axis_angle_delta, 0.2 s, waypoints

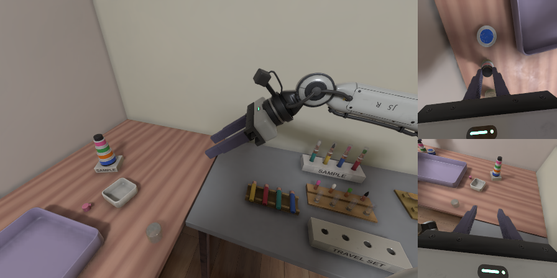R 486 -216 202, 47 60 -65, 79 -61 0, 58. L 393 655 78, 1 0 -100, -76 -65 0, 27. Base. Camera 149 -40 483, 74 -36 -56, -43 -90 0

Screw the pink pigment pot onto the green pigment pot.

right position: 0.1 0.1 0.0; rotation: -0.44 0.23 0.87 0.7
left position: -0.2 0.1 -0.7; rotation: 0.01 0.02 -1.00 28.5; gripper: 0.0
base: 0.0 0.0 0.0
